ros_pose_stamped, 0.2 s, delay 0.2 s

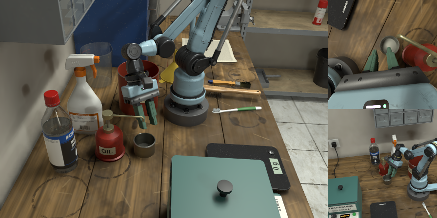R 122 173 86, -26 34 -90, 80 60 0, 27. Camera 74 904 679, 0 -80 -59, -100 -4 4
pose: {position: {x: 0.1221, y: 0.1728, z: 0.0856}, orientation: {x: -0.436, y: -0.872, z: -0.099, w: 0.197}}
gripper: {position: 0.0267}

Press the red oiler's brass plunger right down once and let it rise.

pose: {position: {x: 0.1584, y: 0.1766, z: 0.1386}, orientation: {x: -0.633, y: -0.731, z: -0.177, w: 0.182}}
gripper: {position: 0.0021}
